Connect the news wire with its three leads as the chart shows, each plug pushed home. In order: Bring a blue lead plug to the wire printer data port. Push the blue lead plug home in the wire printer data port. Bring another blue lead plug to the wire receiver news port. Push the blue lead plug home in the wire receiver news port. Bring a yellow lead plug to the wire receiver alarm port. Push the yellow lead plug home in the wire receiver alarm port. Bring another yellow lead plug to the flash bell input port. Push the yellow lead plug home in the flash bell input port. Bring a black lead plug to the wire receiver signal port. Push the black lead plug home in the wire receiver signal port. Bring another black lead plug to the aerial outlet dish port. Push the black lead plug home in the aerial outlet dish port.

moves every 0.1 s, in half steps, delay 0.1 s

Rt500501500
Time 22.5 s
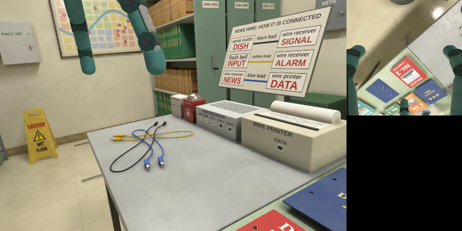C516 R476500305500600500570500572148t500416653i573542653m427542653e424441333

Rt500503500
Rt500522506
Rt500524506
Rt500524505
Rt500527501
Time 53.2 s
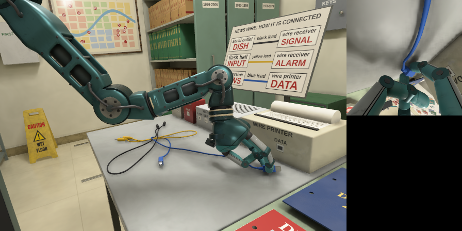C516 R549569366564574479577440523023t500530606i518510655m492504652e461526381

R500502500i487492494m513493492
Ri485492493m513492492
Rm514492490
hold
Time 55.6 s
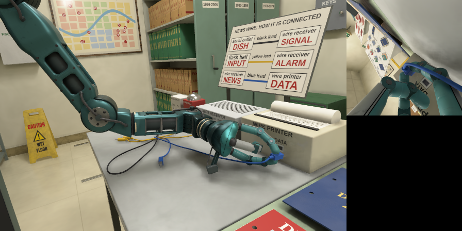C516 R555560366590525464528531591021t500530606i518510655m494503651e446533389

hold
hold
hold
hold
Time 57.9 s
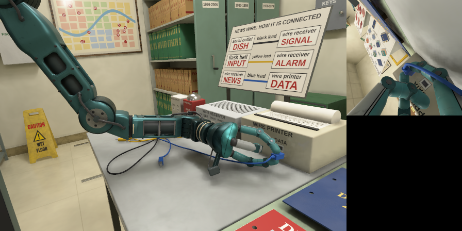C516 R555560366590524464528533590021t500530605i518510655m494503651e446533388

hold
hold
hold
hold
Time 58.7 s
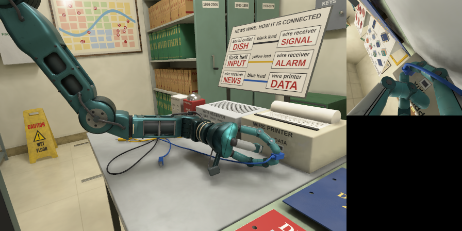C516 R555560366590524464528533590021t500530605i518510655m494503651e446533388

hold
hold
hold
hold
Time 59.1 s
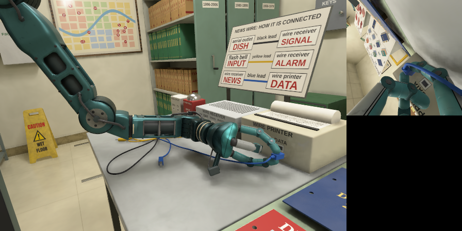C516 R555560366590524464528533590021t500530605i518510655m494503651e446533388

hold
hold
hold
hold
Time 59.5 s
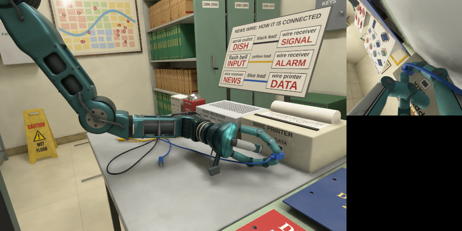C516 R555560366590524464528533590021t500530606i518510655m494503651e446533388

hold
hold
hold
hold
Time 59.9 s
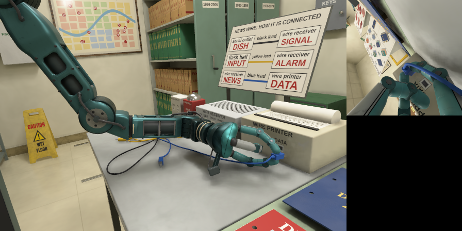C516 R555560366590524464528533590021t500530605i518510655m494503651e446533388

hold
hold
hold
hold
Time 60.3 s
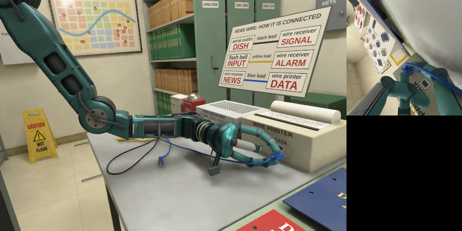C516 R555560366590524464528533590021t500530605i518510655m494503651e446533388

hold
hold
hold
hold
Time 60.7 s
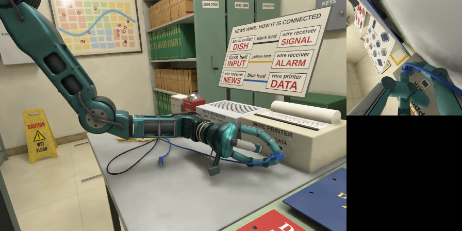C516 R555560366590524464528533590021t500530605i518510655m494503651e446533388

hold
hold
R492502517498496496500
R487504534500494492500
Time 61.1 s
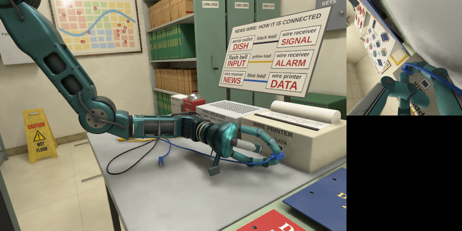C516 R555560366590524464528532590021t500530605i518510655m494503651e445534389

R483504541500492492500
R488502536500494492500
R495502523
R509502511
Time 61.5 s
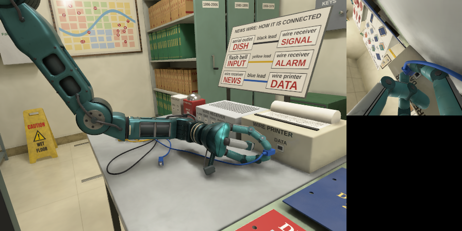C516 R552560374593518468525531592021t500530606i518510655m494503651e443534390

R530500506
R546500510
R536500512
R517500511
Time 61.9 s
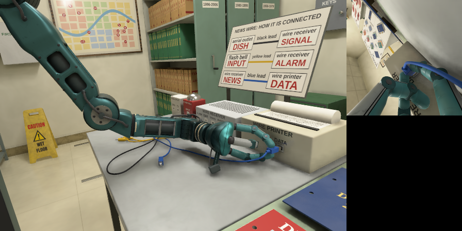C516 R558561375593518468526531591021t500530605i518510655m495503650e451531393

R507498510500498500500
hold
hold
hold
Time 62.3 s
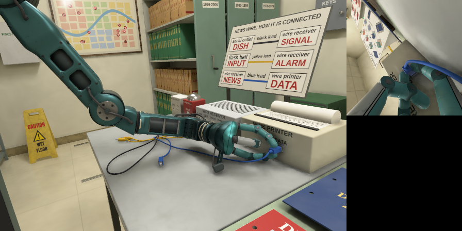C516 R558561376593518468526532591021t500530605i519511655m496502650e451530393

Rt500500501i499500500m491505503
Rt500499498m493504500
hold
Rm493504500
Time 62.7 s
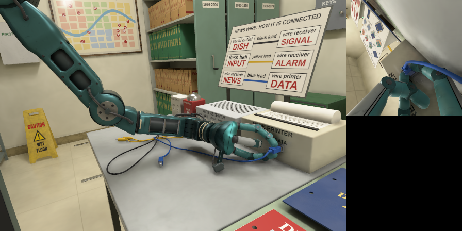C516 R559561377593518468525532591024t500529606i519511656m492504650e452530393

Ri498499499m490506502
Ri497498499
Rt500500501m490506504
Ri495497498m488507504
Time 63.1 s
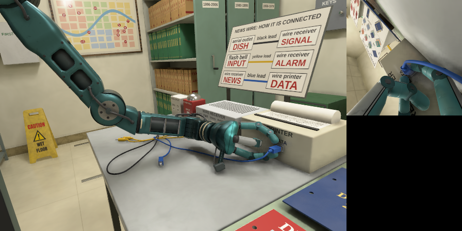C516 R559561377593518468525531592029t500529603i520511656m485508650e452530393

Rt500501502m486508505
Rt500501502i495497498m484509505
Rm485509504
Rt500500501
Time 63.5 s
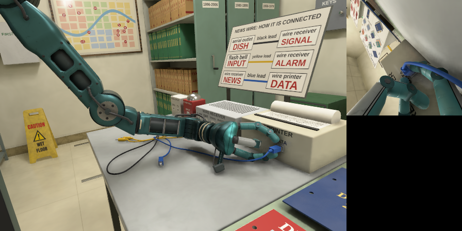C516 R558561376593518468525531592031t500530606i518510655m481511653e451530393

R503496503503500500500i498499499m487508503
R497496503514502505500m488507503
R490498504527506509500i500500499m489506502
R486498506534508510500i501500500m493504502
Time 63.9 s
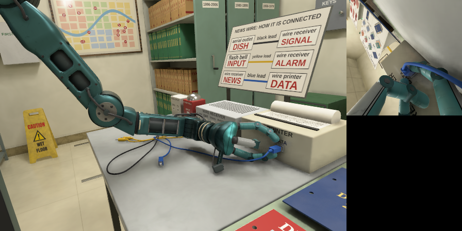C516 R558561376592522469526526593034t500529607i518510655m478513653e449532392

R485498505536508512500m499501500
R484498499536510509500i501501501m507496498
R487500493534510508500i502501500m509495498
R490498493531512505500i502501498
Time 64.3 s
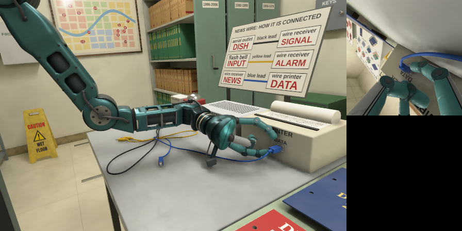C516 R555561377589534470530507595037t500529607i519511655m475515654e447533391

R493498493531512505500i503501498
R496498493531512502500i502501498
R497500492530512501500
R500502492530514501500
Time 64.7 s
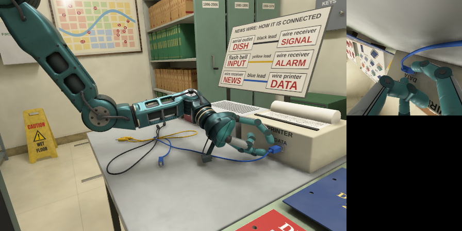C516 R553561375585544472538484591033t500529607i521512653m482511652e447533390

R501504490530514501500
R503506491530514501500
R503508491527514501500
R503504494516510501500
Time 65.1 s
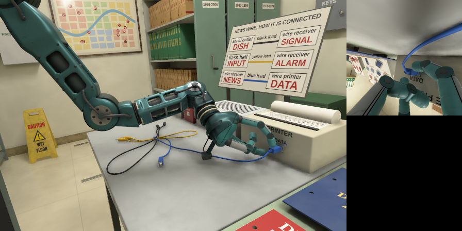C516 R553562374582550473547466582034t500529607i521512653m482511652e450531389

R501502499507504501500
hold
hold
hold
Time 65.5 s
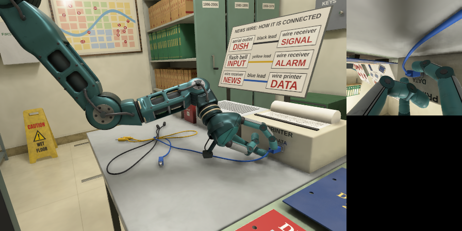C516 R553563373581552474550462578034t500529607i521512653m482511652e451531389

hold
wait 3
R503502500
R504502498
R507502498
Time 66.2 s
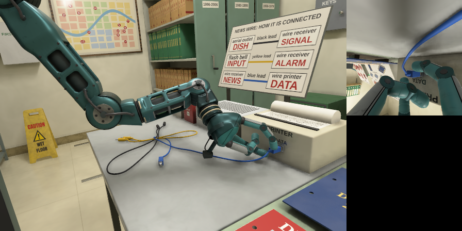C516 R554563373581552474550462578034t500529607i521512653m482511652e451531389

R507502498
hold
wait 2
Ri492496500m507496501
Ri486492493m514492493
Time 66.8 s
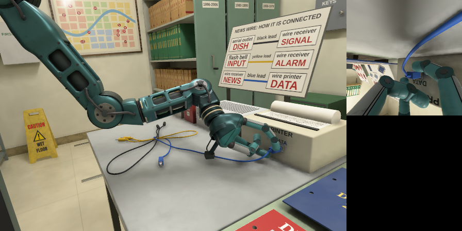C516 R555563373581552474550462578034t500529607i521512653m482511652e452530389

Ri486492493m514492493
Ri486492492m514492492
Ri486492492m514492492
hold
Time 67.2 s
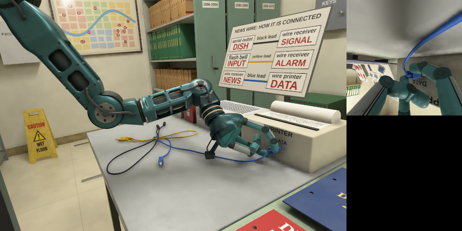C516 R555563373581552473550462578026t500529607i516509651m486508652e452530389

Rm514492492
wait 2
Ri496498496m503498496
Ri502501498m497502498
Ri507504499m493504499
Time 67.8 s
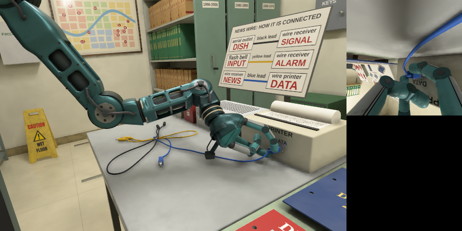C516 R555564373581552473550462578027t500529607i516509650m486508651e452530389

Ri507504499m493504499
Ri509505500m493504501
Ri502501502m499501502
Ri498499503m502499503
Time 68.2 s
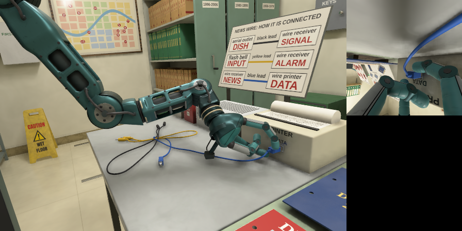C516 R555563373581552473550462578037t500529607i523513649m479512650e452531389

R500500500
hold
Ri498499500
hold
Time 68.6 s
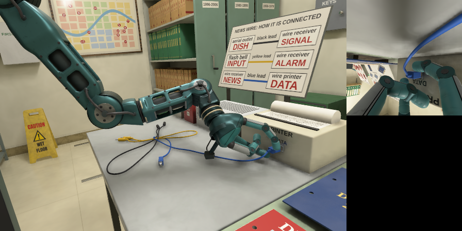C516 R555563373581552474550462578035t500529607i521512652m481511653e452531389

hold
hold
R499500501
R496500502
hold
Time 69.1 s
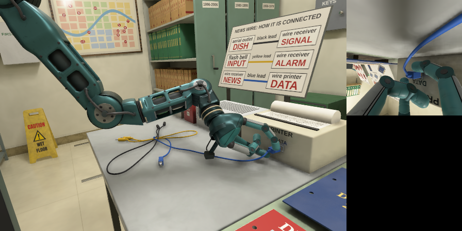C516 R554563373581552474550462578034t500529607i521512652m481511653e452531389

R499500501
hold
hold
hold
Ri493496501m508496500
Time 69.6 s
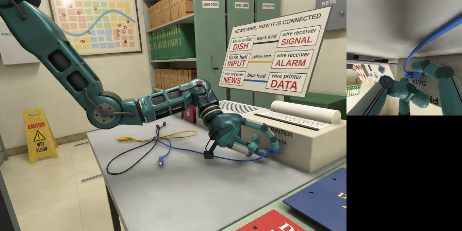C516 R554563373581552474550462578034t500529607i521512652m481511653e452531389

Ri486492494m514492493
Ri486492493m514492493
Ri486492492m514492492
Ri486492491m513492491
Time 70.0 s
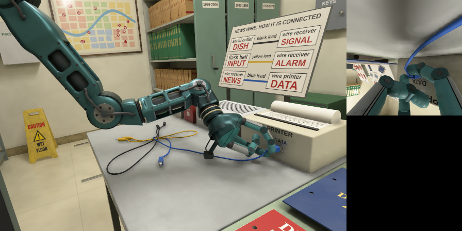C516 R554563373581552474550462578018t500529607i511506649m492505648e452531389

Ri487492491m513492490
hold
Rt500500498m512493491
Rt500499497i489494493
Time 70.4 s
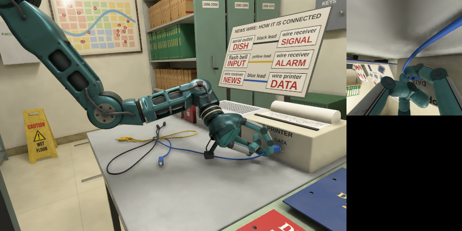C516 R554564373581552474550462578014t500529605i509505647m494503647e452531389

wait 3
Ri507504499m493504499
Rt500501501
Rt500501502
Rt500501502i507504498m492505500
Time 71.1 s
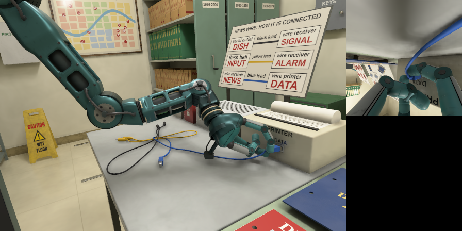C516 R554564373581552473550462578022t500529604i514508646m489506645e452531389

Ri508505501m490506504
Rt500499498i506503504m494504505
Ri500500503m499500503
Ri497498503m501499503
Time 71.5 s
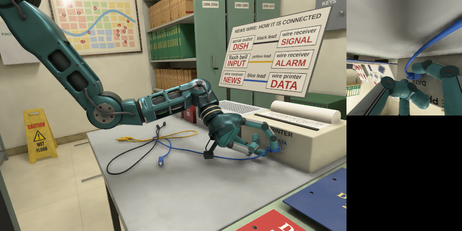C516 R554563373581552474550462578035t500529605i522512648m480511649e452531389

Ri498499502m501500502
Ri500500503
hold
Rt500501501m500500501
Rt500501502i500500501
R499498501
R500496503t500500502
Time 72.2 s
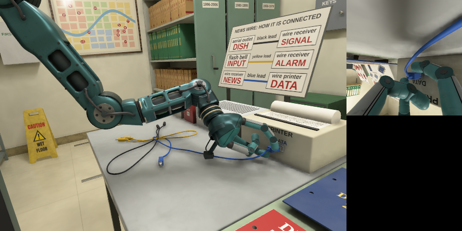C516 R554563373581552474550462578033t500529604i520512652m481511652e452531389

R502496504
R502496504t500500501
hold
hold
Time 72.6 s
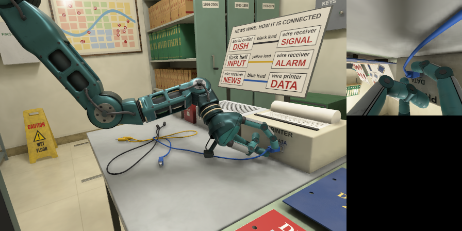C516 R554563374581552474550462578033t500529606i520512653m481511653e452531389

hold
Ri490494498m510494498
Ri486492493m514492493
Ri486492492m514492492
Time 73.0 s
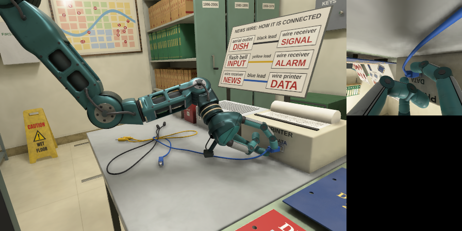C516 R554563374581552474550462578029t500529607i517510652m484509652e452531389

Ri486492492m514492492
Ri486492492m514492492
Rm514492492
hold
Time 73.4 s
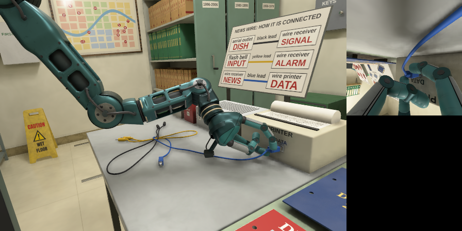C516 R555563374581552474550462578027t500529607i516509651m485508651e452531389

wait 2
Ri496497496m500500497
Ri499500497m494503499
Ri503502498m493504499
Ri505503499m493504499
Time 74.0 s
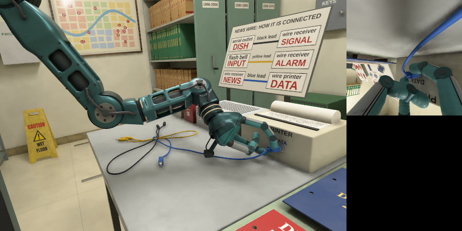C516 R554563374581552473550462578030t500530606i516509650m482510650e452531389

Ri507504501m496502500
Ri505503502m500500501
Ri501500503m503498502
Ri498499502
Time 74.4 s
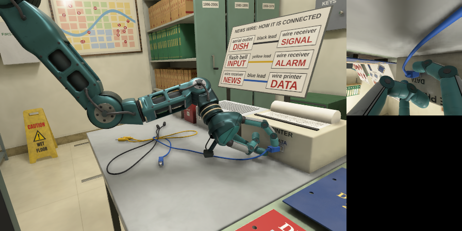C516 R554563374581552473550462578038t500529607i523513651m478513651e452531389

Rm503498501
Rm502499501
hold
hold
hold
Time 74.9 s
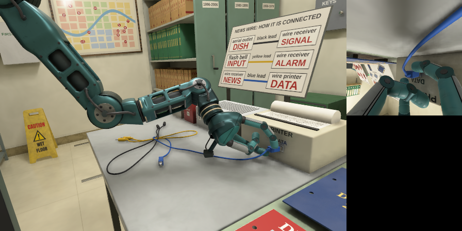C516 R554563374581552474550462578033t500529607i521512652m481511652e452531389

R497500500
hold
R496502499
hold
hold
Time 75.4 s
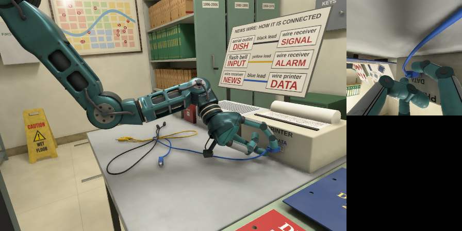C516 R554563374581552474550462578033t500530606i521512652m481511652e451531389

hold
hold
Ri493496501m507496501
Ri486492493m514492493
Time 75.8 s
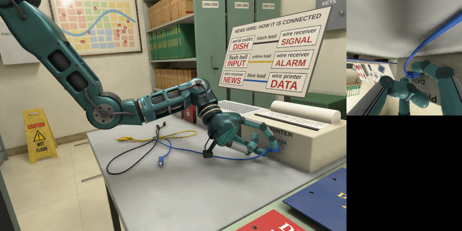C516 R554563374581552474550462578033t500529607i520512652m481511652e451531389

Ri486492493m514492493
Ri486492492m514492492
Ri487492491m513492491
Ri487492491m513492490
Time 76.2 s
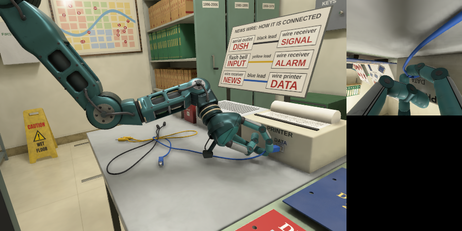C516 R554563374581552474550462578017t500529607i511506649m492504648e451531389

R500498500m513493491
hold
Ri488493492
hold
